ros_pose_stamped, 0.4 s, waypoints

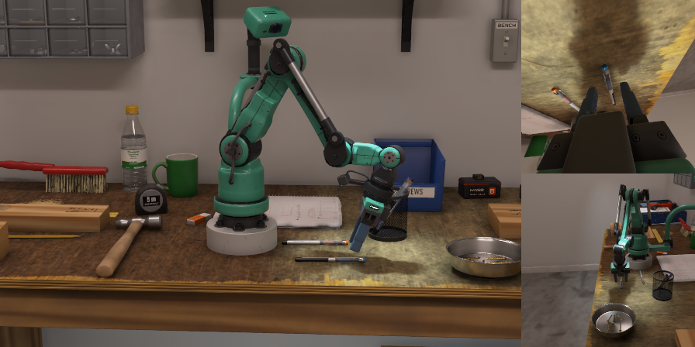R 229 -100 924, -36 0 -93, 0 -100 0, 34. Camera 168 -1687 1456, -7 97 -24, 100 7 -1
pose: {position: {x: 0.2291, y: -0.1003, z: 0.9235}, orientation: {x: -0.983, y: 0.002, z: 0.181, w: 0.001}}
gripper: {position: 0.0342}

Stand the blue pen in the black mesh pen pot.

pose: {position: {x: 0.2251, y: -0.1006, z: 0.8975}, orientation: {x: -0.983, y: 0.002, z: 0.181, w: 0.001}}
